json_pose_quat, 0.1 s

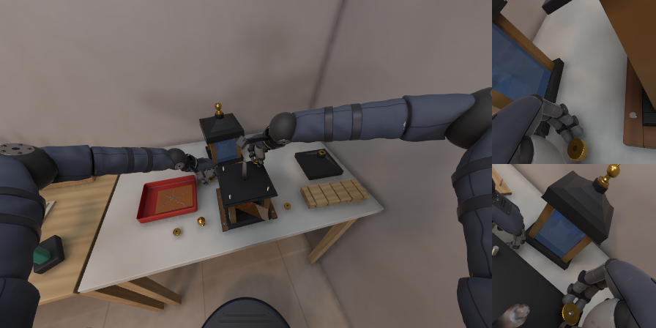R 560 -39 178, 0 -1 -100, 93 37 0, 17, tips 14 31 124, 24 63 125, 6 63 125, -10 43 56, -22 41 51. L 613 159 15, 2 0 -100, -78 63 -1, 35, tips 15 -22 124, 24 -71 126, 6 -71 125, -10 -40 66, -22 -39 60. Base. Head 0 45. Camera 131 0 589, 71 0 -70, 0 -100 0
{"right": {"position": [0.560, -0.039, 0.178], "rotation": [0.004, 0.563, 0.827, -0.002], "gripper": 0.017, "thumb": [0.014, 0.031, 0.124], "index": [0.024, 0.063, 0.125], "middle": [0.006, 0.063, 0.125], "ring": [-0.010, 0.043, 0.056], "little": [-0.022, 0.041, 0.051]}, "left": {"position": [0.613, 0.159, 0.015], "rotation": [0.007, -0.430, 0.903, -0.004], "gripper": 0.035, "thumb": [0.015, -0.022, 0.124], "index": [0.024, -0.071, 0.126], "middle": [0.006, -0.071, 0.125], "ring": [-0.010, -0.040, 0.066], "little": [-0.022, -0.039, 0.060]}, "base": [0.000, 0.000, 0.000], "head": [0.001, 0.782]}

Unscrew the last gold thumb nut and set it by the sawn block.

{"right": {"rotation": [-0.002, 0.414, 0.910, 0.000], "gripper": 0.002, "thumb": [0.015, 0.049, 0.118], "index": [0.022, 0.052, 0.122], "middle": [0.006, 0.053, 0.121], "ring": [-0.011, 0.043, 0.056], "little": [-0.021, 0.041, 0.051]}, "left": {"position": [0.613, 0.159, 0.014], "rotation": [0.008, -0.430, 0.903, -0.006], "gripper": 0.032, "thumb": [0.016, -0.025, 0.124], "index": [0.024, -0.072, 0.125], "little": [-0.021, -0.039, 0.059]}, "head": [0.002, 0.783]}
